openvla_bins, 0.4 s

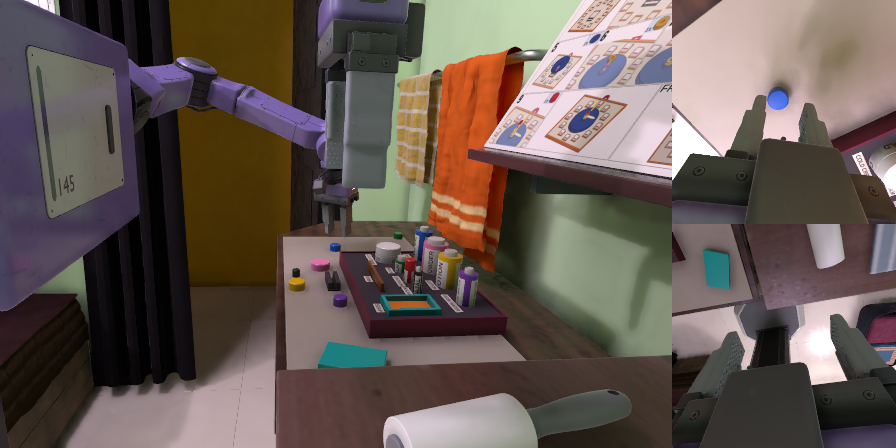R 12 -49 335, -4 97 25, 14 25 -96, 94. L 5 12 1024, 5 93 38, 84 16 -52, 37. Base. Camera 333, 4 -97 -25

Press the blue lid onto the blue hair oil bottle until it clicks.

128 128 128 128 128 128 255 127 133 131 127 130 128 102 128 128 128
